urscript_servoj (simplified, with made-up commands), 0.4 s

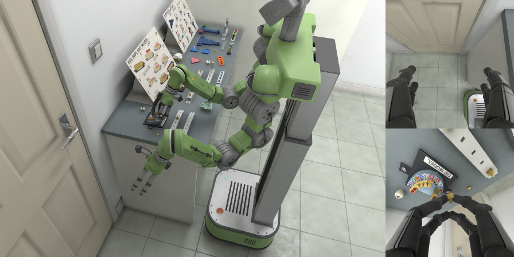R joints -23 2 43 84 147 123 34, 555 43 83, 38 33 -87, -65 76 1, 7, tips 18 -10 146, 18 13 147, -18 4 146, -18 -6 146. L joints 47 -11 73 77 127 165 162, 443 460 180, 46 0 -89, 0 -100 0, 126, tips 18 74 147, 18 -74 147, -18 -74 147, -18 74 147. Torso joints 620. Base. Camera 134 1037 1085, 16 -68 -71, -97 -26 3
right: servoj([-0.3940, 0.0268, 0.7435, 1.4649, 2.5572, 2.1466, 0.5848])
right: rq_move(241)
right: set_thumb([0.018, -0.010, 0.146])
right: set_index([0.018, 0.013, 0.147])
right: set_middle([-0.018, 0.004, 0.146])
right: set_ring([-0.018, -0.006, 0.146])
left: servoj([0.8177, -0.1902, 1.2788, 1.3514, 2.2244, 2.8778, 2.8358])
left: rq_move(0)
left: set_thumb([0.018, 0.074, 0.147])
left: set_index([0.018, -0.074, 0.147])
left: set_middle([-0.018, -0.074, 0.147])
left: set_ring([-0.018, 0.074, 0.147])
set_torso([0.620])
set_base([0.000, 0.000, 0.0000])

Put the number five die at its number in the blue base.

right: servoj([-0.3951, 0.0660, 0.7046, 1.4407, 2.5290, 2.0879, 0.7023])
right: rq_move(255)
right: set_thumb([0.018, 0.003, 0.140])
right: set_index([0.018, -0.006, 0.138])
right: set_middle([-0.018, -0.014, 0.136])
right: set_ring([-0.018, 0.011, 0.137])
left: servoj([0.8178, -0.1911, 1.2799, 1.3510, 2.2242, 2.8782, 2.8353])
